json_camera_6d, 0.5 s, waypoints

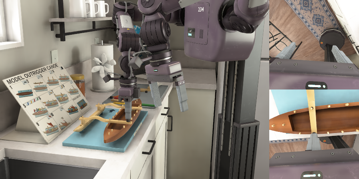R -24 103 1173, 0 97 25, 23 -24 94, 0. L 101 43 858, 22 96 19, -52 -6 86, 110. Base. Camera 487, 0 -97 -25
{"right": {"position": [-0.024, 0.103, 1.173], "rotation": [-0.972, -0.054, 0.227, 0.234, -0.243, 0.941], "gripper": 0.000}, "left": {"position": [0.101, 0.043, 0.858], "rotation": [-0.830, 0.283, -0.481, -0.515, -0.056, 0.855], "gripper": 0.110}, "base": [0.000, 0.000, 0.000]}

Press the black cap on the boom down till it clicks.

{"right": {"position": [-0.024, 0.120, 1.178], "rotation": [-0.970, -0.061, 0.237, 0.245, -0.239, 0.940], "gripper": 0.000}, "left": {"position": [0.101, 0.043, 0.858], "rotation": [-0.832, 0.284, -0.476, -0.510, -0.056, 0.858], "gripper": 0.110}, "base": [0.000, 0.000, 0.000]}
